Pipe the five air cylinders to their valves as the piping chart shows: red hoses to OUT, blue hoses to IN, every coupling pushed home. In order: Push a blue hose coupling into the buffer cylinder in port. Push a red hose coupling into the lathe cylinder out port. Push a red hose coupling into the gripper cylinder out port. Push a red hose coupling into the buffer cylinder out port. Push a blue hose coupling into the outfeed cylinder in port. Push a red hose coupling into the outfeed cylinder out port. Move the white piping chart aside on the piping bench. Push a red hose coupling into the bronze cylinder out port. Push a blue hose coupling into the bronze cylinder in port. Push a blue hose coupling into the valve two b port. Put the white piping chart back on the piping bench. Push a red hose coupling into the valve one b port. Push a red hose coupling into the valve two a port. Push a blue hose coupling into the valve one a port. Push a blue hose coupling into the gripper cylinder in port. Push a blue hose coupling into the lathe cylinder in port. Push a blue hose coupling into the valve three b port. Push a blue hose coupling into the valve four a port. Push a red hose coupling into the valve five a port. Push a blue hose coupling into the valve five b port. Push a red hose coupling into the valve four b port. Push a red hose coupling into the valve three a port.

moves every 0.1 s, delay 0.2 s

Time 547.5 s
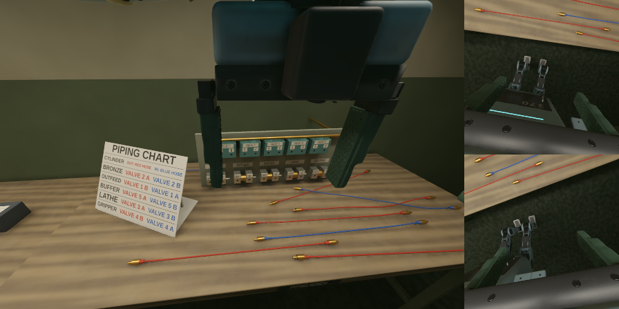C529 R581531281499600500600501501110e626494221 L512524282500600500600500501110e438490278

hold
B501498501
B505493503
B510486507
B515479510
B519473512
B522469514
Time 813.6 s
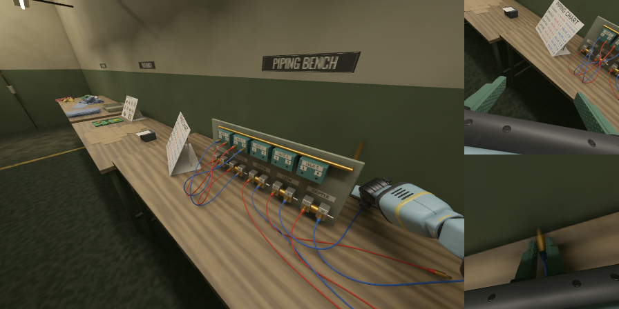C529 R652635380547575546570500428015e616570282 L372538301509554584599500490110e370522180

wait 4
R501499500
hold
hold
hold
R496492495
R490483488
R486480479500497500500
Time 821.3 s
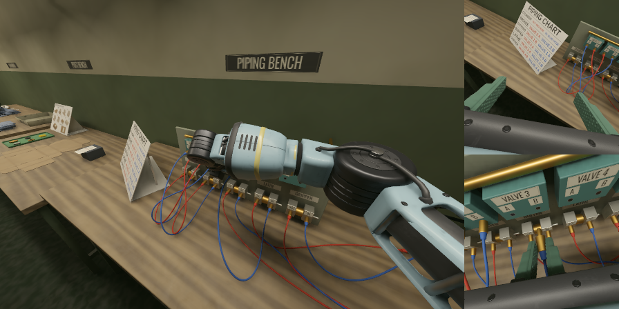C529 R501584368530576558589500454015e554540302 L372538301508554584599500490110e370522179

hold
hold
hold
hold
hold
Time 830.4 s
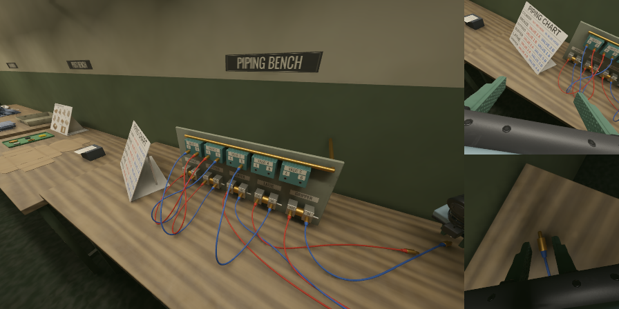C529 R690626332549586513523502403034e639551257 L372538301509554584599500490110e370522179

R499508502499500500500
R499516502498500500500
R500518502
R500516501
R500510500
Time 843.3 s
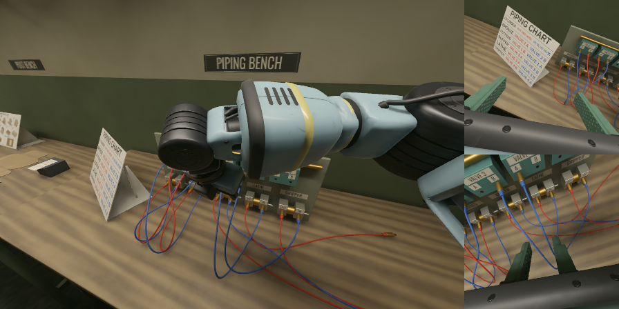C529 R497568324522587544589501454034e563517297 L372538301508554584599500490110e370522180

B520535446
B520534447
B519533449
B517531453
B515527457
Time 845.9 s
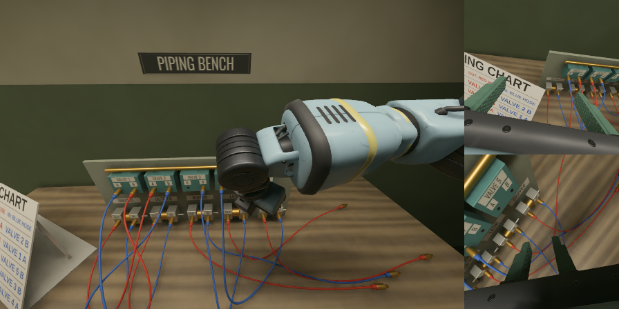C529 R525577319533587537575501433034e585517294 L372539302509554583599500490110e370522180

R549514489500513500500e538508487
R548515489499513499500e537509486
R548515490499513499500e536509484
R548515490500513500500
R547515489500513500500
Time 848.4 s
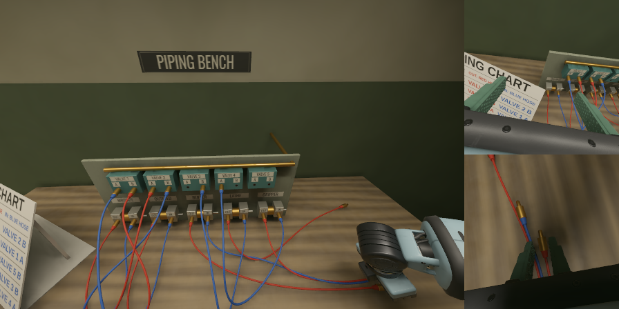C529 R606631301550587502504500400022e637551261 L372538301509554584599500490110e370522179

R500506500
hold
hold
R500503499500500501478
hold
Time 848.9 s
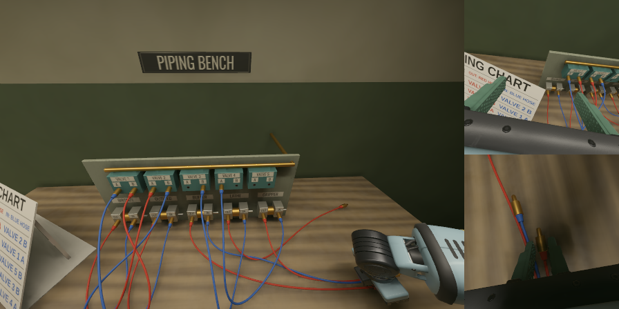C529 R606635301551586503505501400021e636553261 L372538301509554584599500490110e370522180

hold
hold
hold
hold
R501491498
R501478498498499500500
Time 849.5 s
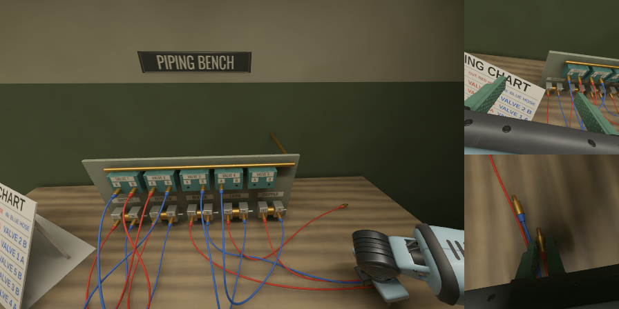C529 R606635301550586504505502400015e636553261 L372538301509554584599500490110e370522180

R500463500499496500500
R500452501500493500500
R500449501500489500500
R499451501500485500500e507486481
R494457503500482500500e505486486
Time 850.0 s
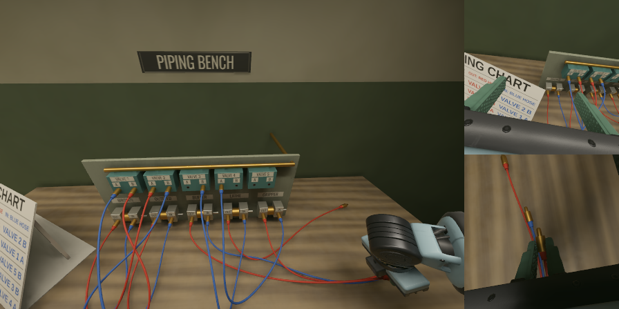C529 R606615301549587508516501401015e640548253 L372538301509554584599500490110e370522180

R487464504499482500500
R479472506499482499500
R473476508500482500500
R467481509500482500500
R464484510500482500500
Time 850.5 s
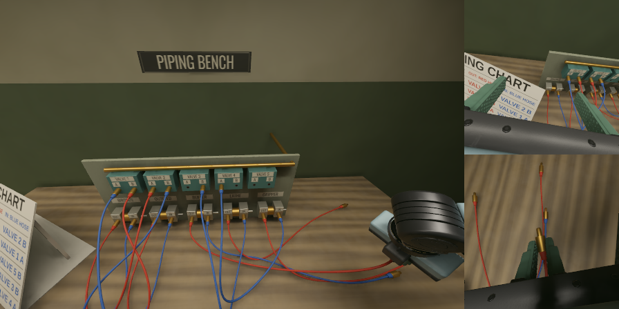C529 R598596303544587524548500412015e640541252 L372538301509554584599500490110e370522179

R461487510499482501500e486484524
R458489511499482501500e482483527
R457490511500482500500e478485529
R455492511500482501500e477487528
R455492511500481501500
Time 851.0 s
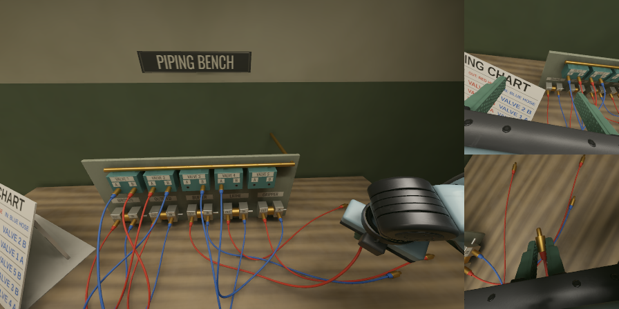C529 R576589309533587537575499434015e631533266 L372538301508554584599500490110e370522179

R455492511500481501500
R455491510500482501500
R455491510500482500500e474489522
R454491510500482500500e473490521
R454491511500482501500e474491518
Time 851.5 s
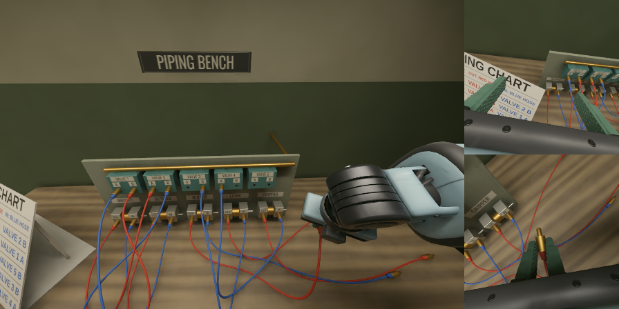C529 R551584315518587545593499463015e617527280 L372538301508554583599500490110e370522179

R455492511500482501500
R455492512500482501500
R457497518500482500500
R461500527500484501500
R475508535500490501500e483507511
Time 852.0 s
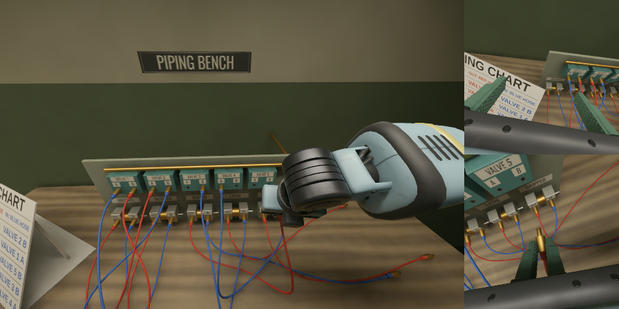C529 R526580322502587549600499497015e602525290 L372538301508554584599500490110e370522180

R489513538
R497513533501499500500
R499510524
R501506513
R501502504
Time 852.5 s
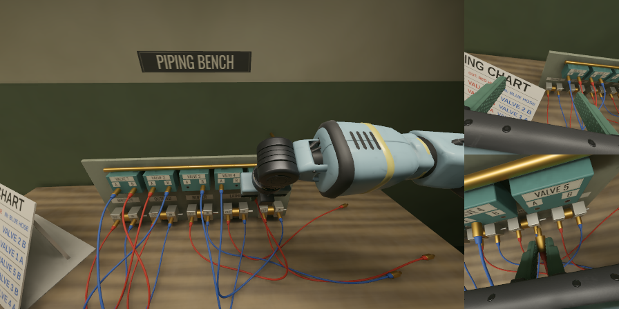C529 R518585339497587548600500506015e595529294 L372538301508554584599500490110e370522179

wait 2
R500500500
hold
R500499502
R501497504
R501497505
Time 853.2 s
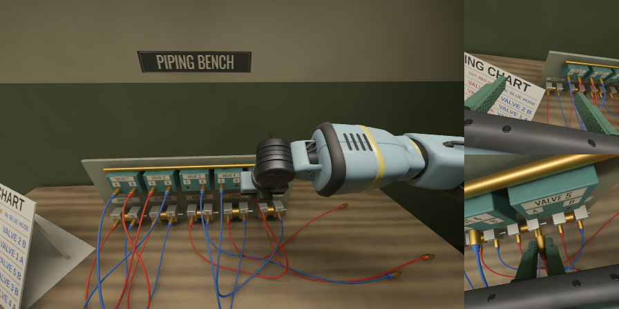C529 R519586340497587549600500506015e595530295 L372538301509554584599500490110e370522179

R502497505
R502498505
R501498505
R500499505
R499500505
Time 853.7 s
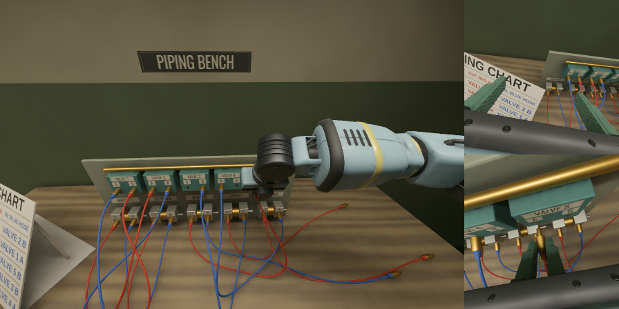C529 R519584343497587549600500506015e595530295 L372538301509554584599500490110e370522179

R499500505
R500500505
R500500505
R500500506
R500500507
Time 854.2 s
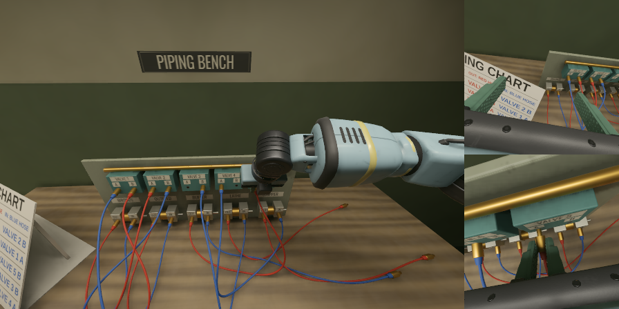C529 R519584346497587548600500506015e594530295 L372538301509554584599500490110e370522179

R500500508
R500500509
R500500509e498497500
R500500511
R500500513
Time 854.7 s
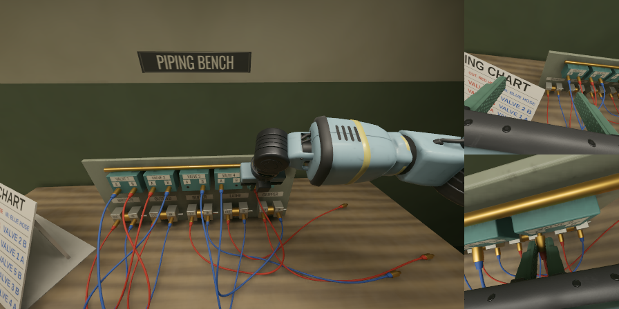C529 R519584348497588547600500506015e593530296 L372538301508554584599500490110e370522180

R499500515
R500500513
R500499507
hold
hold
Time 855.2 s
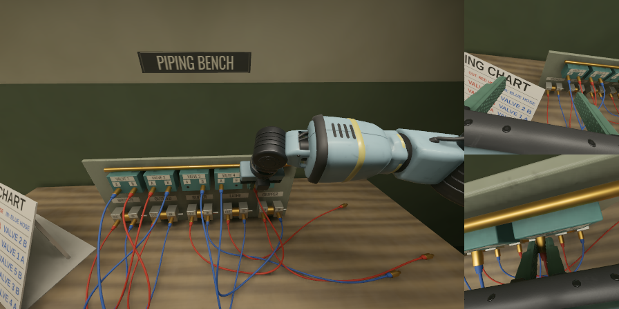C529 R519584349498588547600499506015e592530296 L372538301509554584599500490110e370522180

R500499503
R500499500502500501519
hold
hold
hold
hold
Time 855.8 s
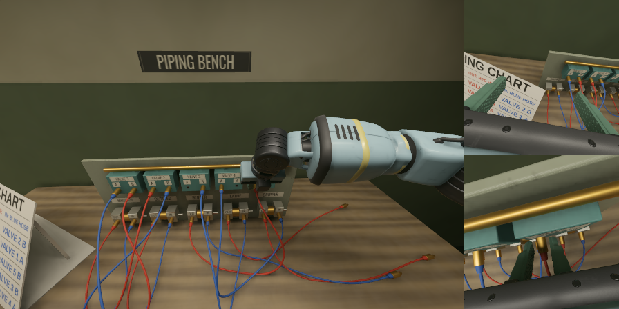C529 R519584349497588548600500506034e593530295 L372538301509554584599500490110e370522179

R500500500
R500498499
R500489494
R503480488500501500500
R514474481500505501500
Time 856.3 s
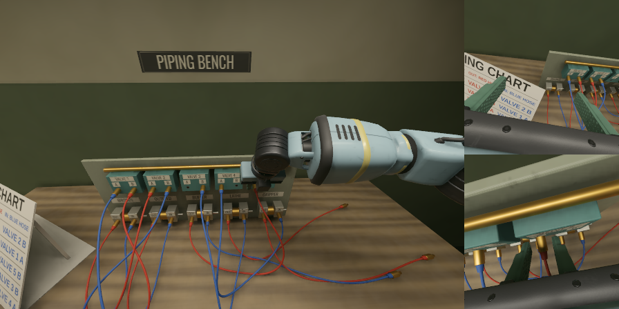C529 R519582347497587548600500506034e594529295 L372538301509554584599500490110e370522179

R527474476500509502500
R541482477501514502500e533489479
R550493480501517503500e537496476
R553499482500518503500e539501474
R553501483500518503500e537505473
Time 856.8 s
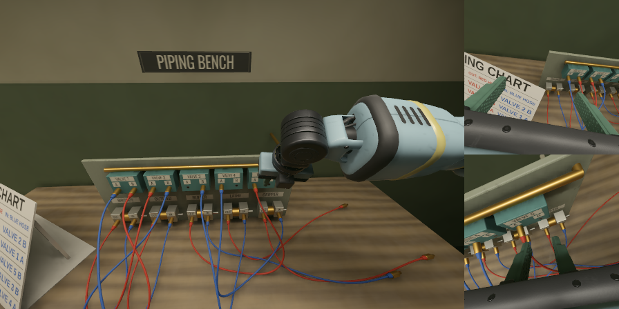C529 R536572337503587550599504487034e608524286 L372538301509554584599500490110e370522180

R553505482500519503500e536509472
R552506483501519503500e534510470
R551512483501519503500e531513469
R549515484502519502500
R547519484502519502500
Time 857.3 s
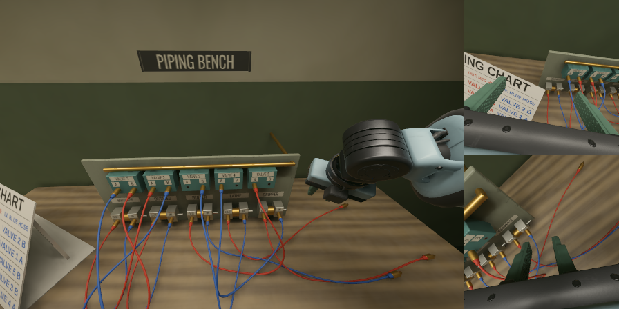C529 R564575327514586548588511454034e628529269 L372538301509554584599500490110e370522179

R546523485502519502500
R545526486502519502500
R545529486502518502500
R543532486503518502500
R542534486503518502500
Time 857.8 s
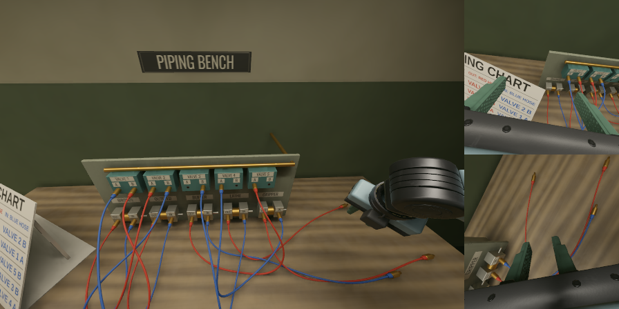C529 R590588319527585545566518427034e640541252 L372538301509554584599500490110e370522179

R541534486503518501500
R541535486503519501500
R540535486503518501500
R538536487503517501500
R531538490502514501500
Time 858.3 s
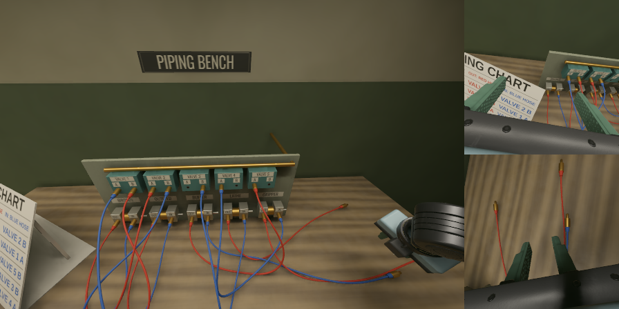C529 R612607311538584538536524410034e646550236 L372538301509554584599500490110e370522179

R522538493501510500500
R511533496501505500500
R503525499
R500514500
hold
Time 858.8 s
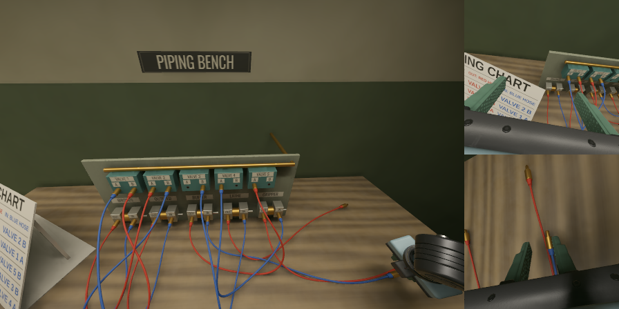C529 R622626308543584534521527406034e646553234 L372538301509554584599500490110e370522179

hold
hold
R500508500499500499488e499497508
R500515500498500499500
R500516500498500500500
R499515499
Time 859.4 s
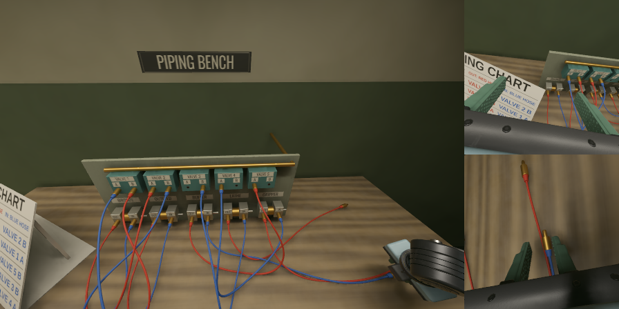C529 R622629308544583533522526406024e645553237 L372538301509554584599500490110e370522180

R500510499
R500505500
hold
hold
R500500500500500500478
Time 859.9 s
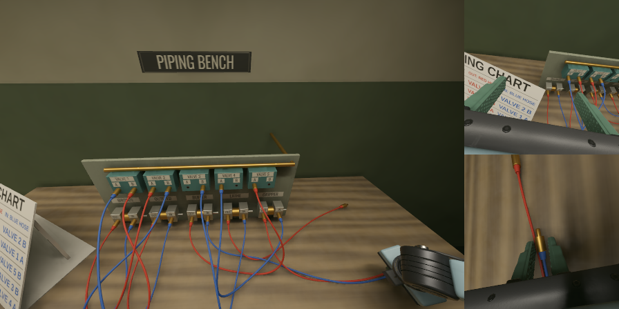C529 R622635308544584532522525406022e645553240 L372538301509554584599500490110e370522179

hold
hold
hold
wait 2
R500489500
R498477500
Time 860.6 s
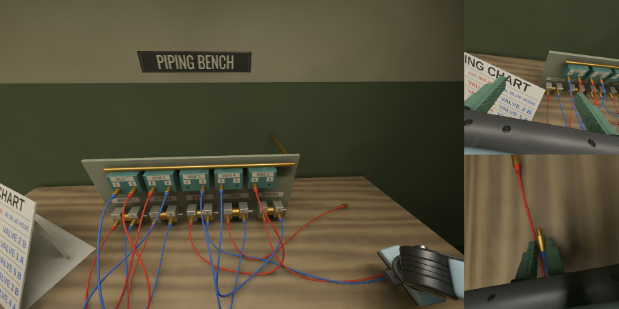C529 R622635308544584532522525406014e645553239 L372538301509554584599500490110e370522179

R490466501499496500500
R481461501498492499500
R471464502498487499500
R463473502497484499500
R459478502497483499500
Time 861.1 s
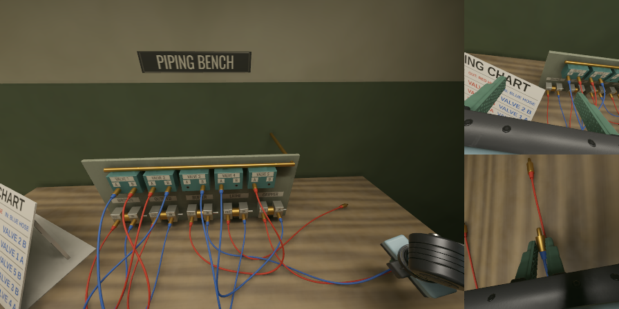C529 R616619308541584534530523407014e645551237 L372538301509554584599500490110e370522179

R459480503497482499500e494490522
R460481503497482499500
R460480503497482498500
R459480502498483498500
R459481502498483498500
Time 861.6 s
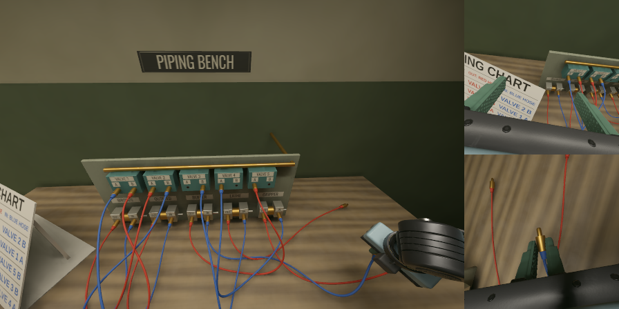C529 R594607309531585542559517421014e642546248 L372538301509554584599500490110e370522179

R459481502498482498500
R459480502498482498500e485482527
R460480503498483498500e481480528
R460480504498483498500e480482527
R460482504498482498500e479483525
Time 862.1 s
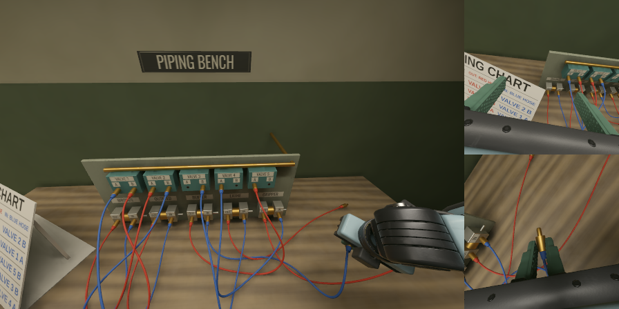C529 R572596311520586547583511445014e633538264 L372538301508554584599500490110e370522180

R460481506498482498500
R461481508499482498500
R462481510499483497500
R463482515499483497500
R464484521499482498500e476486516
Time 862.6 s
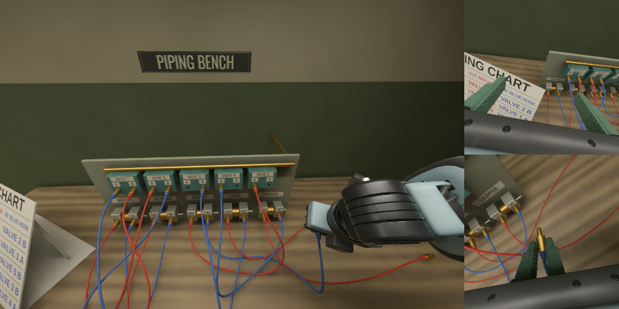C529 R550586314508587549597505475014e621529277 L372538301508554584599500490110e370522179

R467489530500484498500
R472495537501486498500
R482505540500491499500
R492511540
R498513533
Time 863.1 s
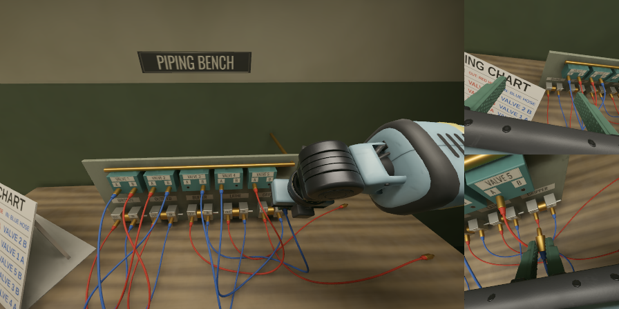C529 R533580329498587549600500504014e609527287 L372538301508554584599500490110e370522180

R500510524501500500500
R500505513
Re499498500
hold
hold
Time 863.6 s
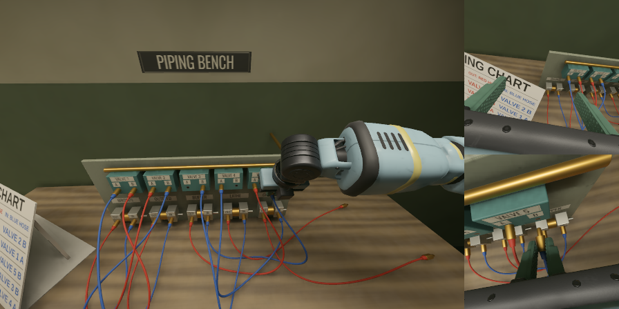C529 R531584342498587549600500506014e605530289 L372538301509554584599500490110e370522179

hold
hold
R501500501
R502499503
R502499505
R501499506
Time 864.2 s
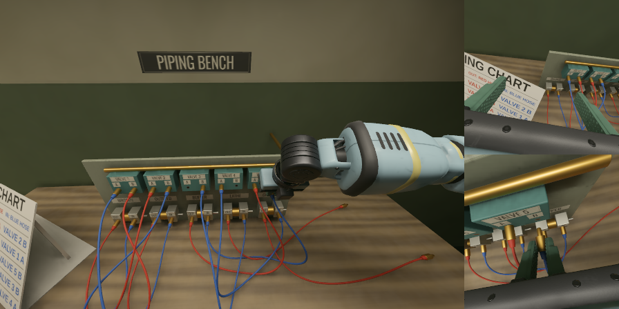C529 R532585342498587549600500505014e606530289 L372538301509554584599500490110e370522180

R500500505
R499500505
R500500506
R500500506
R500500505
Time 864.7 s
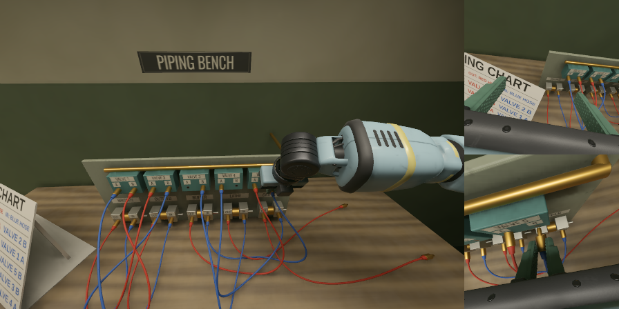C529 R532584345498587549600500505014e605530290 L372538301509554584599500490110e370522180

R500500506
R500500507
R500501508
R500501509
R500500509
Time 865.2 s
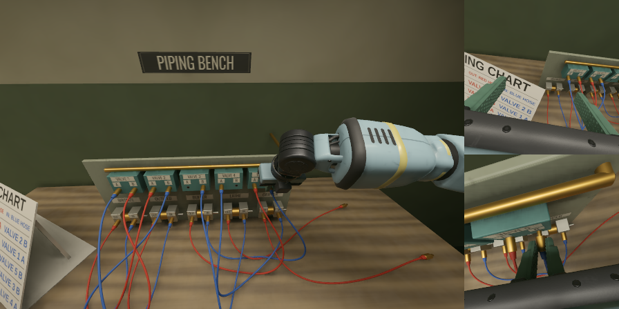C529 R532584348498587549600500505014e604531291 L372538301509554584599500490110e370522180

R500499512
R500499514
R500499513
R500499511
R500499505
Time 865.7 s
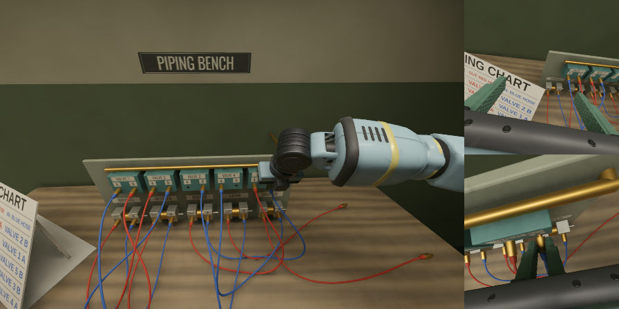C529 R531584350498588547600499505014e603531292 L372538301509554584599500490110e370522180

hold
hold
R500499502
R501499500502500501520
hold
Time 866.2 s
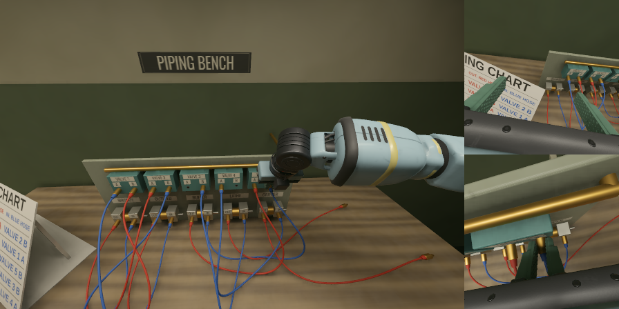C529 R531584350498588548600499505014e603531292 L372538301509554584599500490110e370522180

R500500499
hold
hold
hold
R500498499
